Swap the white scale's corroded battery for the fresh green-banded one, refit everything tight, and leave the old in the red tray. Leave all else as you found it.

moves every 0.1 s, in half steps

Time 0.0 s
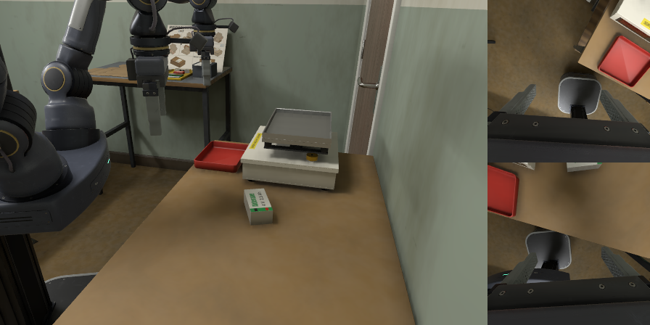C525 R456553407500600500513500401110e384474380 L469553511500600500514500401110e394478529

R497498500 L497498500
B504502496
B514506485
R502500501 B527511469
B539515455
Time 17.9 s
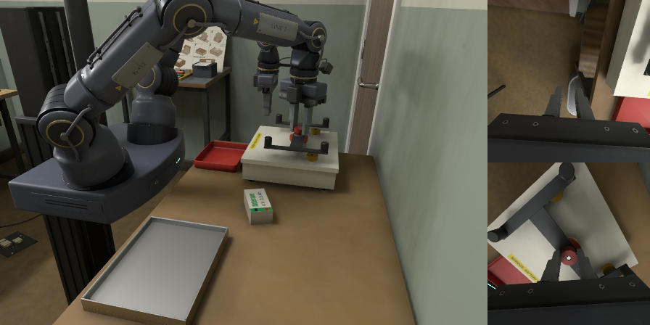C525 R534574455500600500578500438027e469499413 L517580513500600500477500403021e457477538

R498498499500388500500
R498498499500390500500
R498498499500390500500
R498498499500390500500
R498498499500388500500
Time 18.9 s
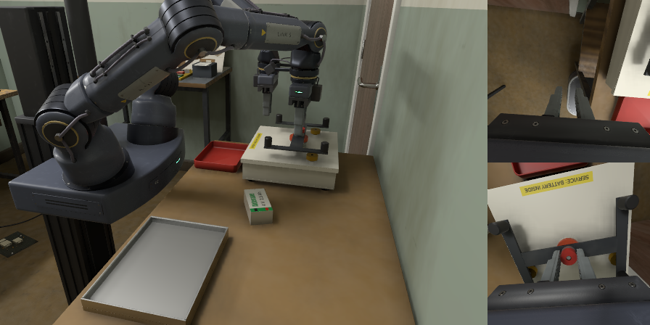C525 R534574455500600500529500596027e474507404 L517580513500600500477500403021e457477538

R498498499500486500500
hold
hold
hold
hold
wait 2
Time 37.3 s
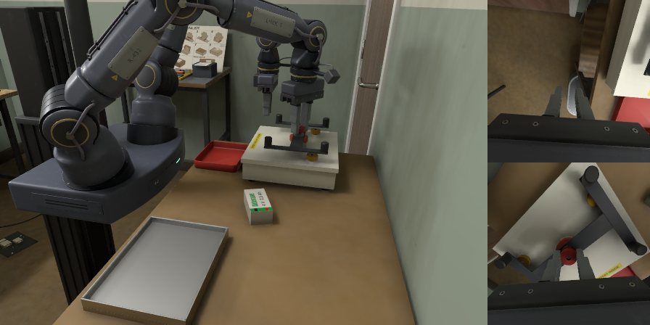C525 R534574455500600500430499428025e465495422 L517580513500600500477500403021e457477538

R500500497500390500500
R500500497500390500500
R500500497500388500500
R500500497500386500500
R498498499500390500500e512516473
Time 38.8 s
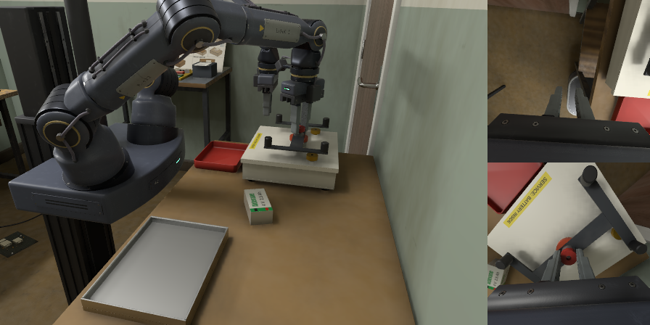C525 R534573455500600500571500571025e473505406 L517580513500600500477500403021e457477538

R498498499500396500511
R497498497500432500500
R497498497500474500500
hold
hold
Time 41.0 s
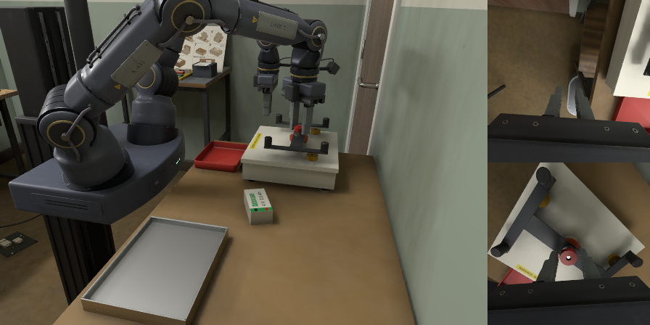C525 R534573455500600500552500415036e468498415 L517580513500600500477500403021e457477538

R498498499500608500500e496492517
R497498500500610500500
R496500499500612500500
R497498500500612500500
R498498499500614500500
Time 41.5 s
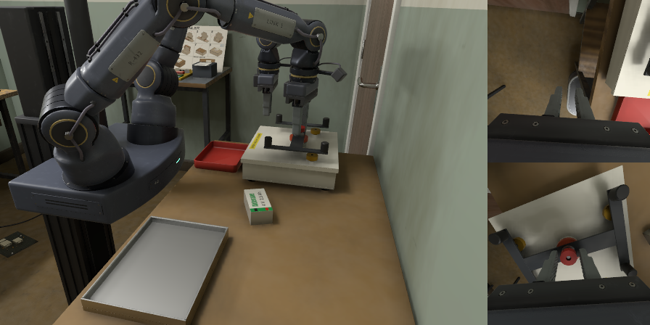C525 R534573455500600500444500417036e466495421 L517580513500600500477500403021e457477538

R498498499500612500500
R497500500500612500500
R497498500500610500500
R498498499500608500500e495498519
R498498499500612500500
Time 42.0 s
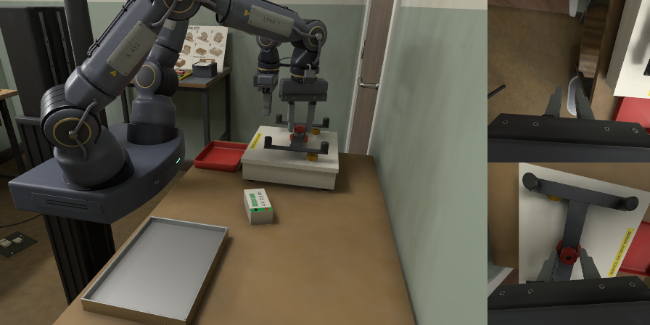C525 R534573455500600500400500506036e464493428 L517580513500600500477500403021e457477538

R497500500500612500500
R497498500498610499500
R497498497500604500464
R497498497500568500500
R498500499500528500500
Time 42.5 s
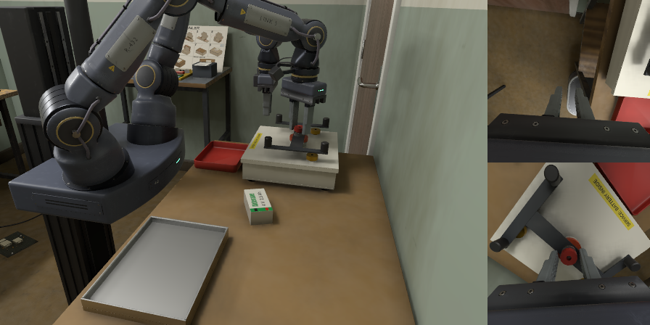C525 R534573455500600500444500583036e462492434 L517580513500600500477500403021e457477538

hold
R497498497
hold
hold
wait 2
R496498499500454500500
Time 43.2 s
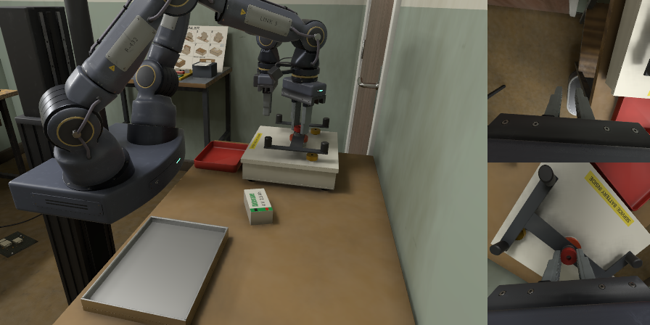C525 R534574455500600500446500584025e462492434 L517580513500600500477500403021e457477538

R496498499500406500500
R496496499500390500500
R496496499500386500500
R497496497500386500500
R497496497500386500500
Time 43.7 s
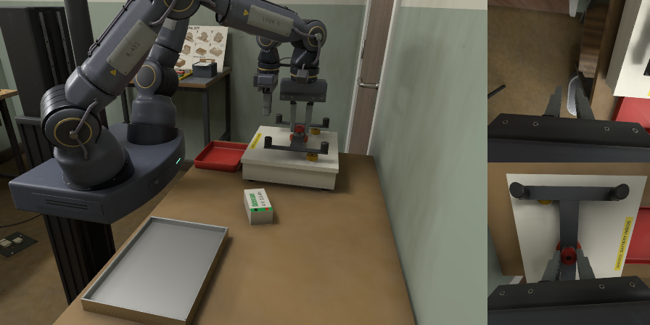C525 R534574455500600500400500503025e463493428 L517580513500600500477500403021e457477538

R497496497500390500500e512508466
R498496499500390500500
R498496499500388500500
R498496499500388500500
R498496499500388500500
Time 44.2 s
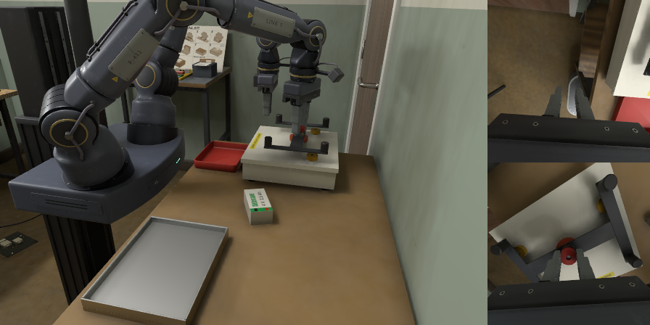C525 R534573455500600500439500421025e466495420 L517580513500600500477500403021e457477538

R498494499500390500500
R500494500500388500500
R500494500500390500500
R500494500500388500500
R500494500500388500500
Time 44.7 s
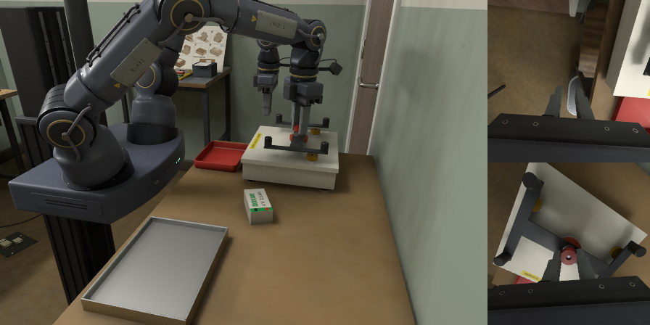C525 R534573454500600500547500412025e468498415 L517580512500600500477500403021e457477538

R499494502500390500500
R499494502500388500500
R499494502500390500500e512520479
R499494502500388500500
R499498502502386501500
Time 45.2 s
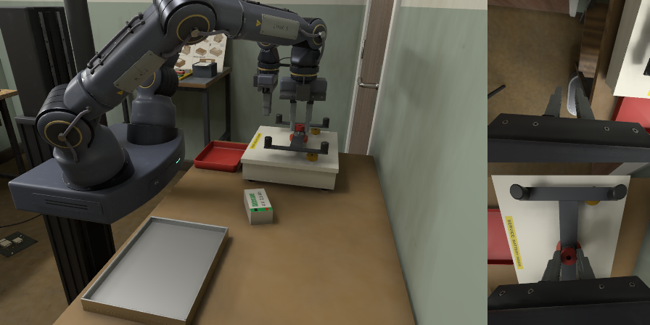C525 R534573455500600499600500495025e471502410 L517580512500600500477500403021e457477538

R497498500502386501500
R497500500500390500500
R497500500500388500500
R497498500500390500500
R497498500503394500500
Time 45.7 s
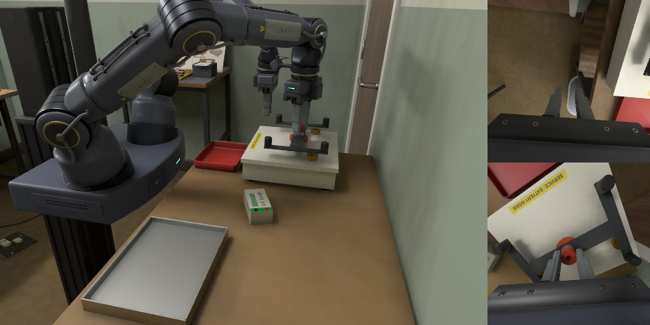C525 R534573455500600500562500579025e473506406 L517580512500600500477500403021e457477538

R497498500503434500500
R497498500500478500500
hold
R497498500500500500500
hold
R497496500
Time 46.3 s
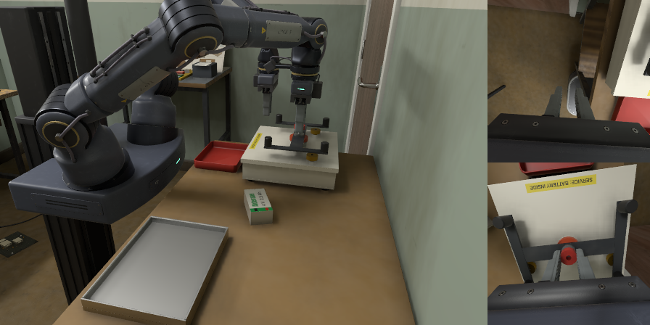C525 R534572455500600500526500596025e474507405 L517580512500600500477500403021e457477538

R496484499
R494472498500504500500
R482464490500516500500e488486490
R468464476500532500500e475474474
R445480460500544500500e456462456
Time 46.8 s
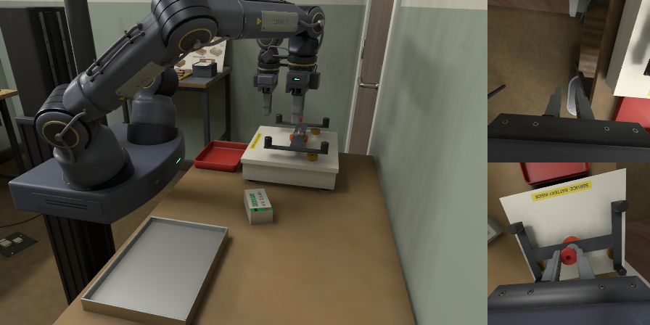C525 R532567453500600500534500594025e470503402 L517580513500600500477500403021e457477538

R423494445500554500500
R413504436500560500500
R410506436500562500500
R411510438500560503500
R413516439500560503500
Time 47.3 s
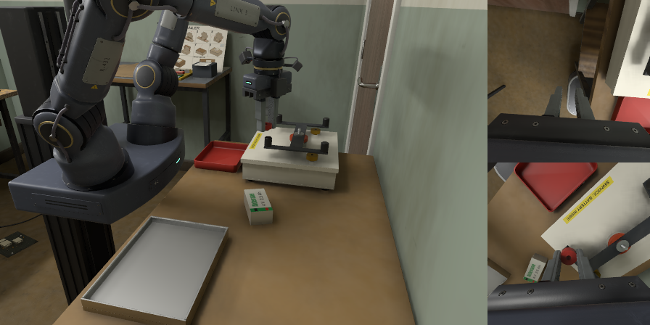C525 R509567437500600500580500560025e450490388 L517580512500600500477500403021e457477538

R419536444500562500500
R427558450500562500500
R437574456500560500500
R445582460500562500500
R453582466500558500500
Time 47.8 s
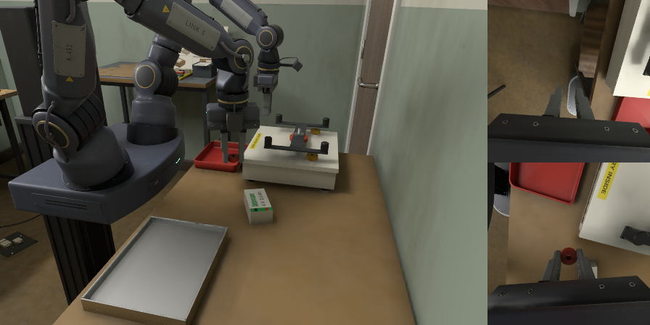C525 R491583423501600500600499506025e436484385 L517580512500600500477500403021e457477538

R462578474500552500500
R477560487500538500500
R489544494500524500500
R496526499
R497516500500502500500
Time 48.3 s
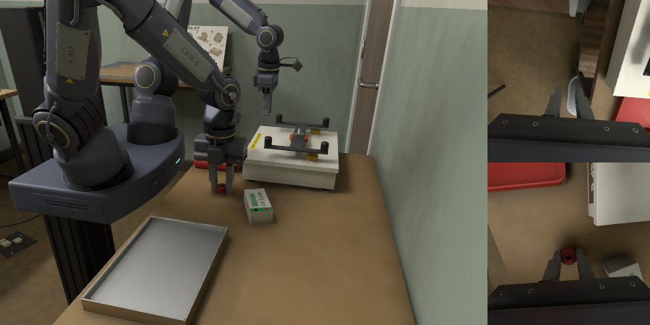C525 R485598420500600500597500475025e440486385 L517580512500600500477500403021e457477538

hold
hold
R500502500500500500513
hold
hold
hold
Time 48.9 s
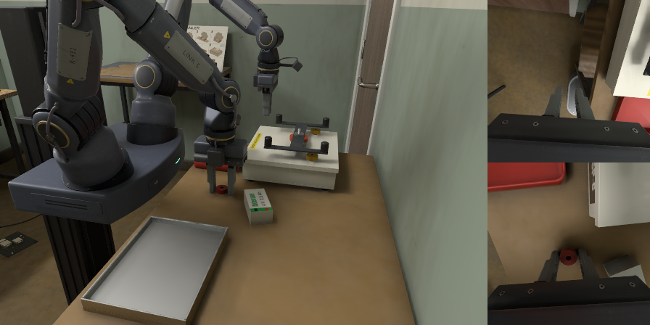C525 R486599420501600500597500475038e441486385 L517580512500600500477500403021e457477538

hold
hold
R496498502
R496486502
R499468502500502500500
R506442505500516500500
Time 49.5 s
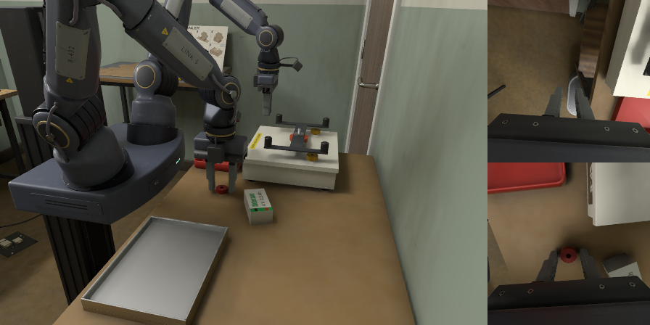C525 R485596420500600500597500474038e438485385 L517580512500600500477500403021e457477538

R517422511500534500500
R538412529500552500500
R558414543500564500500
R569416551500570500500
R572424554500570500500
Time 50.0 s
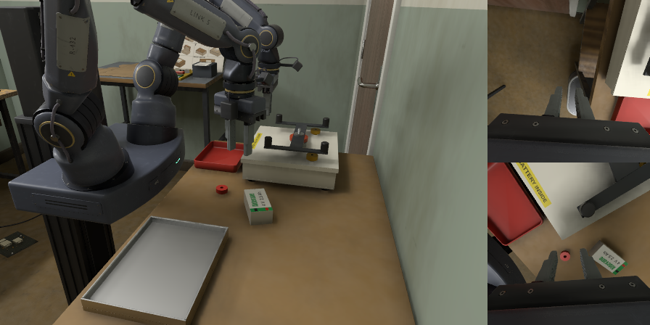C525 R495576427500600500577500436038e437481391 L517580512500600500477500403021e457477538

R580446560500570500500
R589472562500570500500e579526549
R596490569500572500500e587536558
R596502569500572500500
R590508566500568497500
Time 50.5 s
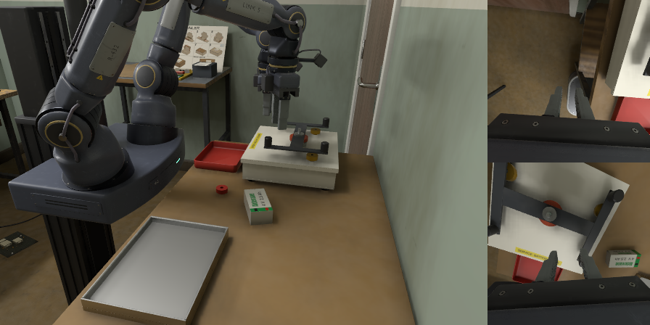C525 R522566446499600500514500401038e457489407 L517580512500600500477500403021e457477538

R574514555500558497500
R546530535501544498500
R524544517501532498500
R510536503500518497500
R503522500
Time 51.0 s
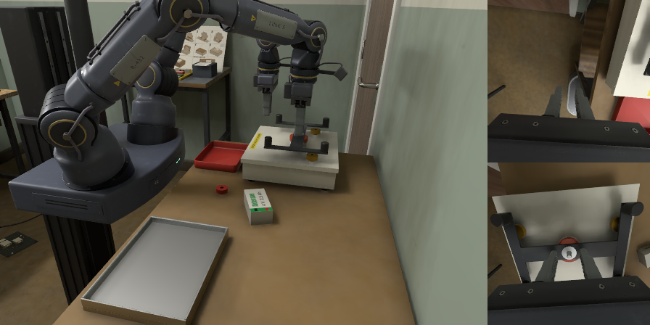C525 R534575455500600500477500403038e468497418 L517580513500600500477500403021e457477538

R497508497
R497502497
hold
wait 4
R498500496
hold
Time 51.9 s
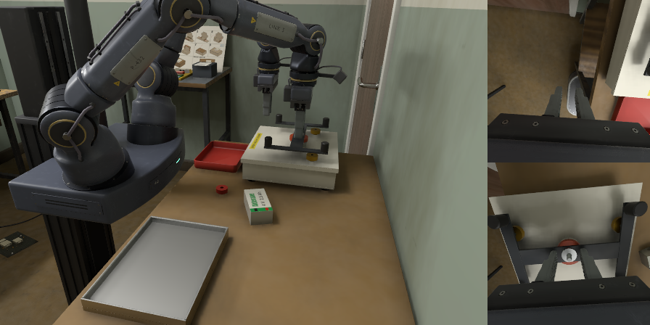C525 R534576455500600500477500403038e468497418 L517580513500600500477500403021e457477538

hold
R498500499
R498500499500500500462
hold
hold
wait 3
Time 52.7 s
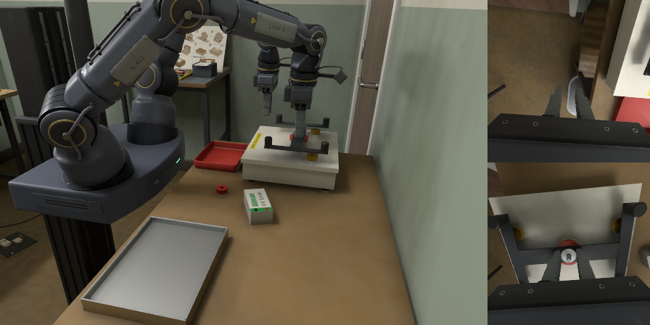C525 R534576455500600500477500403025e468497418 L517580513500600500477500403021e457477538

R498498499
R498486499
R496470499
R496448499500502500500
R491436498500506500500
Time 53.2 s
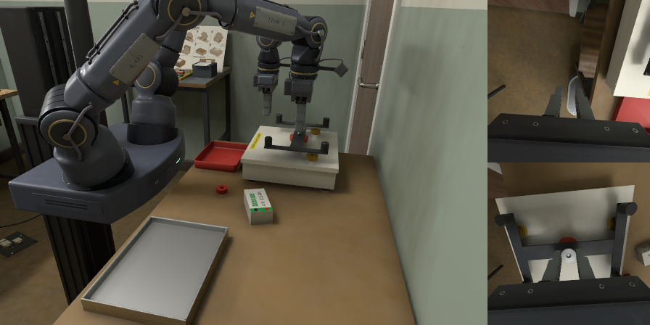C525 R534570454500600500476500403025e466496418 L517580513500600500477500403021e457477538

R475448490500510500500
R454468478500516500500
R431488464500522500500
R413500457500524500500
R403506454500526500500
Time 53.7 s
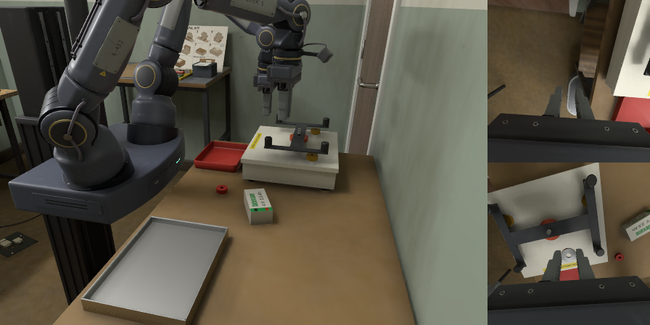C525 R520563448500600500461500408025e453485411 L517580513500600500477500403021e457477538

R404510453500528500500
R407524455500528500500
R411536458500528503500
R415546459500526503500
R416550460500526500500
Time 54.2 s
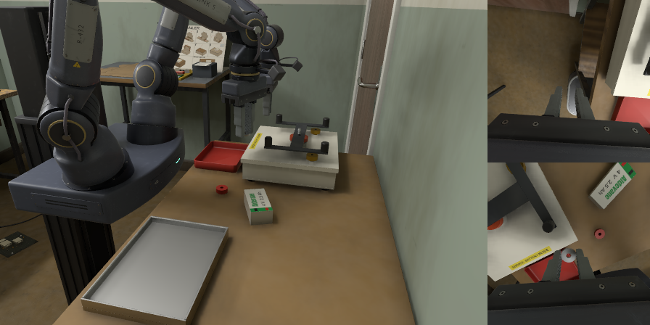C525 R496571436500600500439500421025e435477402 L517580512500600500477500403021e457477538

R416554460500528500500
R416554460500528500500
R419556460500528500500
R424556463500526500500
R439560473499524502500
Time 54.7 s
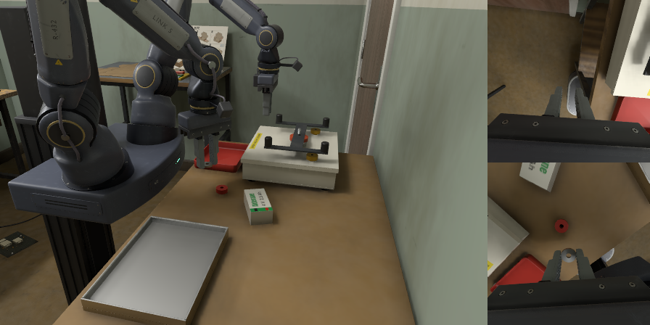C525 R475586425500600500420500440025e423475398 L517580512500600500477500403021e457477538

R458562481499520502500
R478554489500512500500
R493538496
R497524500
R500514500500500500500
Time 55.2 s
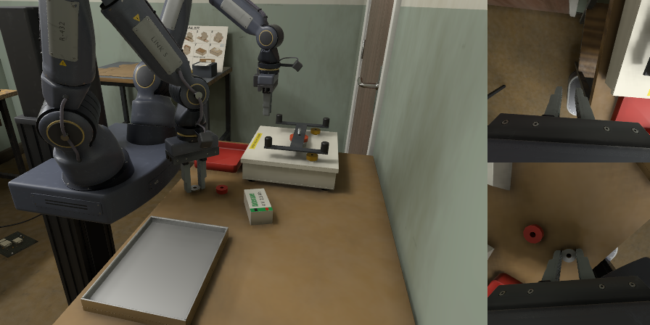C525 R469599423500600500415500448025e430476400 L517580512500600500477500403021e457477538

R500506500
hold
hold
R498504499500500500512
hold
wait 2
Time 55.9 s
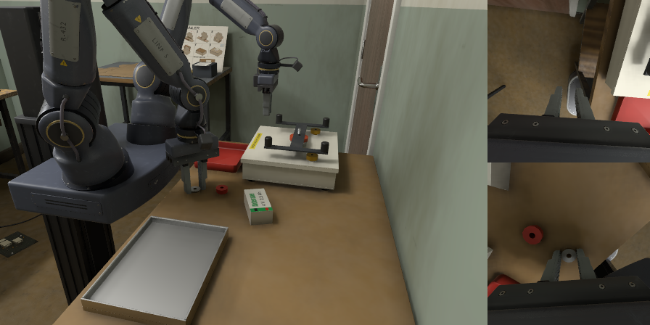C525 R470599423501600500415501448034e431476400 L517580512500600500477500403021e457477538

R494504498
hold
R494496498
R494484498
R505462504500504500507
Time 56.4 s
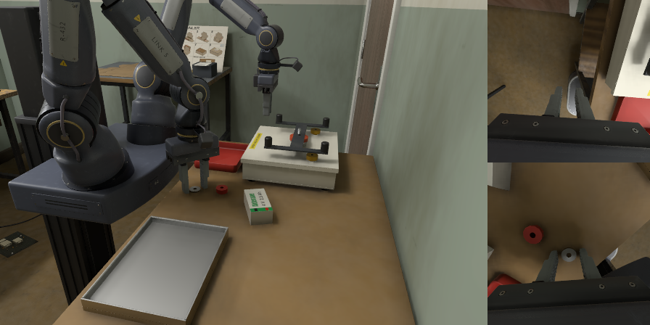C525 R469598423500600500415500448037e429476399 L517580512500600500477500403021e457477538

R520442511500514500500
R540432520500522500500
R564428532500526500500
R581430540500528500500e527504514
R587430543500530500500e537506518
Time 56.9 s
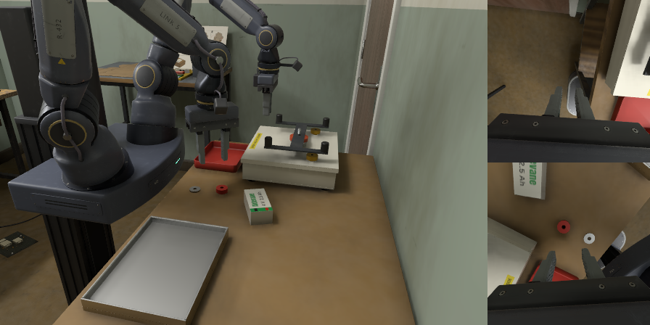C525 R482581429500600500406500466044e427475401 L517580512500600500477500403021e457477538

R587432543500532500500
R585438544500530500500
R593454548500530500500
R602478550500530497500
R602498550500530497500
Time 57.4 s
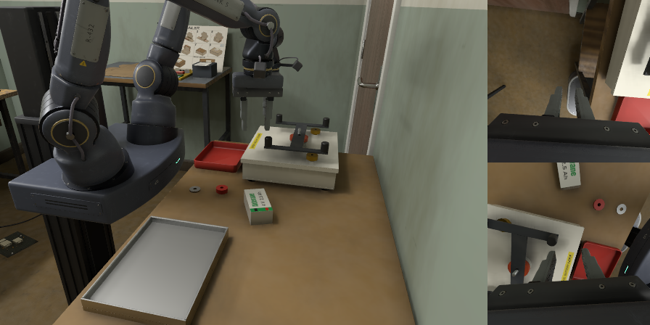C525 R508567442499600500400499494044e442479411 L517580512500600500477500403021e457477538

R606502551500530500500
R598508547500528500500
R584512540500524497500
R561522529500520497500
R536536516501516498500
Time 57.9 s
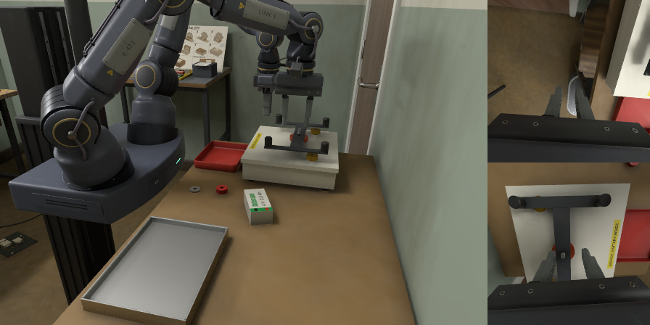C525 R531569453499600499401499517044e462492425 L517580513500600500477500403021e457477538

R515538504501510498500
R503528500
R498514499500502497500
hold
hold
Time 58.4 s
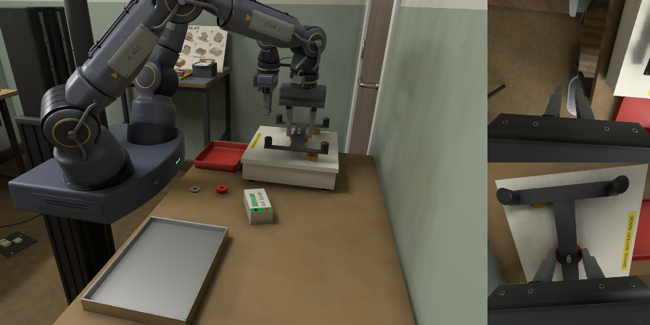C525 R534577455500600500403500524044e465494426 L517580513500600500477500403021e457477538

hold
R498500499500500500460
R498500499500500500460
R498500499500500500460
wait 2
R497500497500500500470
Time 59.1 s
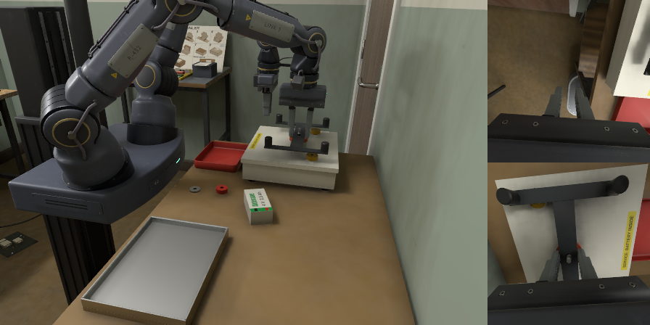C525 R534577455500600500403500524030e465494427 L517580513500600500477500403021e457477538

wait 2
R498492499
R498480499
R498458499
R497434497
R500432487
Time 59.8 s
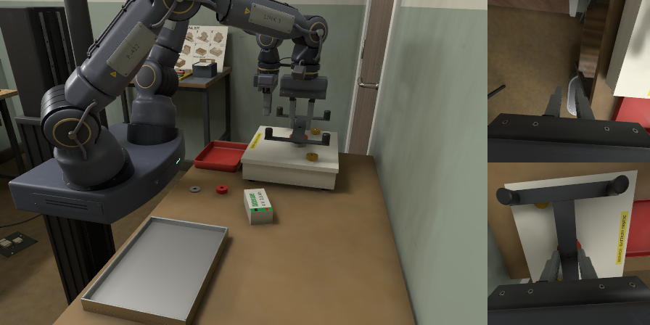C525 R534569454500600500403500524030e463493426 L517580513500600500477500403021e457477538

R503448468
R506474443
R510494418
R512506404
R514508395
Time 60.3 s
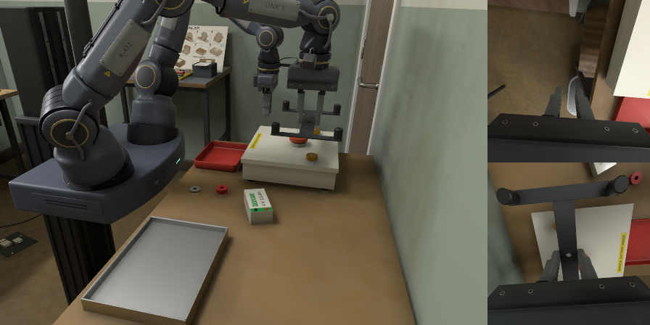C525 R537564438500600500403500524030e462491418 L517580513500600500477500403021e457477538

R512510396e508512447
R514514398e509516448
R514520398e511518455
R514524398e513522459
R511530401500498500500e516526461
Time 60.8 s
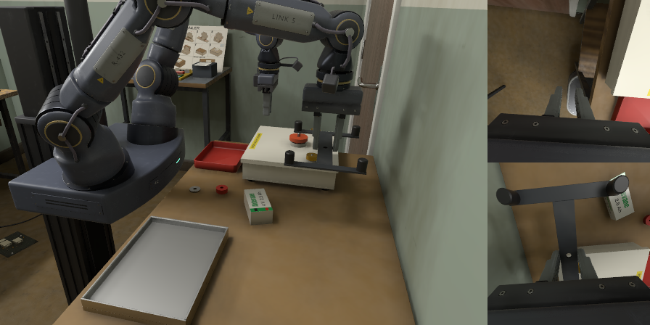C525 R541569410499600500403500524030e464495405 L517580512500600500477500403021e457477538

R512538406
R510552418
R508572437
R504582457
R503584471
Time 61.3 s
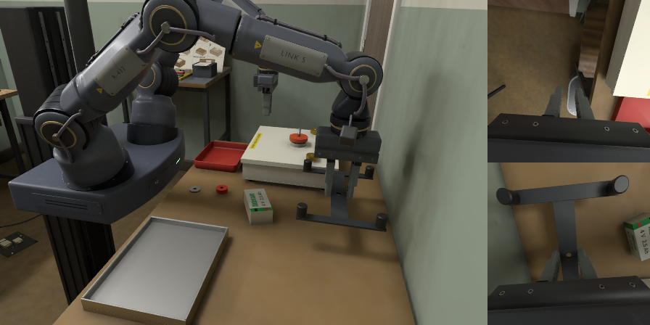C525 R544586390499600500403499523030e470504397 L517580512500600500477500403021e457477538

R501572483
R498550493
R497528500
R497516500
R497508500
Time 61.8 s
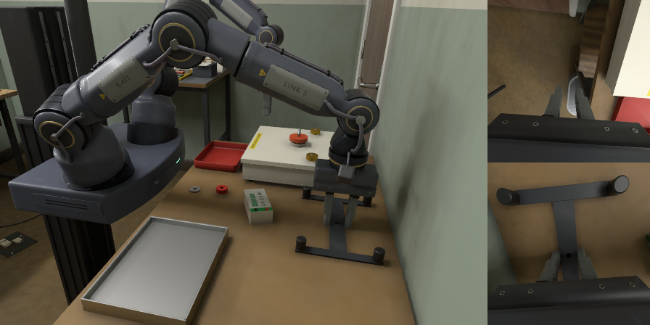C525 R545599388499600500403499523030e473510396 L517580512500600500477500403021e457477538

hold
R499502502500500500500
hold
hold
R497502500500500500511
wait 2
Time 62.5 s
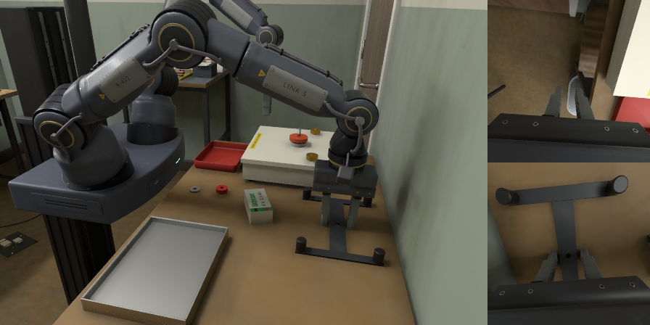C525 R544599388500600500403500523040e473510396 L517580512500600500477500403021e457477538

hold
R500496500
R500484500
R498464506500500500521
R496442515
R491436536
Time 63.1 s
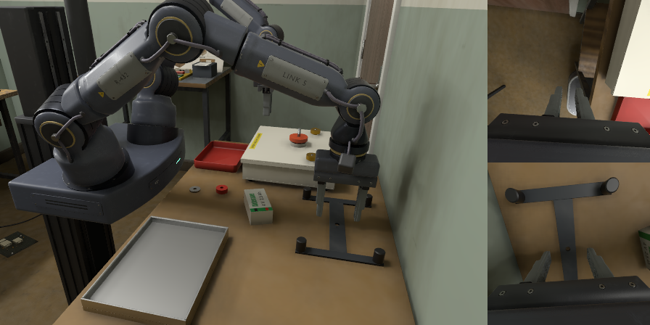C525 R544593389500600500403500523062e471507397 L517580512500600500477500403021e457477538

R487442567
R485448588
R483448600
R482450604
R481450608e485476540
